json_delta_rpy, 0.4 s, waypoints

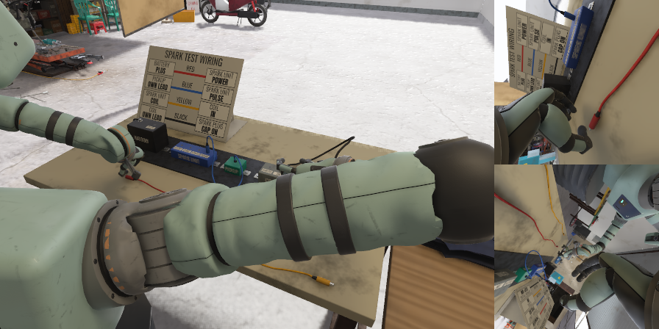R 409 -426 181, 92 31 -26, -32 95 0, 36, tips 12 15 104, 18 64 105, 3 64 105. L 564 34 36, 16 45 -88, -95 31 -1, 17, tips 14 -19 91, 14 -60 91, 5 -37 62. Base. Camera -166 -334 572, 82 2 -57, 3 -100 1

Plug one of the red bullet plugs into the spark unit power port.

{"right": {"position": {"x": -0.3, "y": 0.1, "z": 0.2}, "thumb": {"thumb_x": -0.6, "thumb_y": -0.8, "thumb_z": -0.2}, "index": {"index_x": 0.1, "index_y": 0.3, "index_z": -0.2}, "middle": {"middle_x": -0.2, "middle_y": 0.3, "middle_z": 0.0}}, "left": {"position": {"x": 0.6, "y": 3.9, "z": -37.7}, "rotation": {"roll": 1.3, "pitch": 0.0, "yaw": -1.3}, "grip": 0.20, "thumb": {"thumb_x": -0.1, "thumb_y": 0.4, "thumb_z": -0.1}, "index": {"index_x": -0.1, "index_y": 0.4, "index_z": 0.6}, "middle": {"middle_x": 0.0, "middle_y": 0.4, "middle_z": -0.1}}}
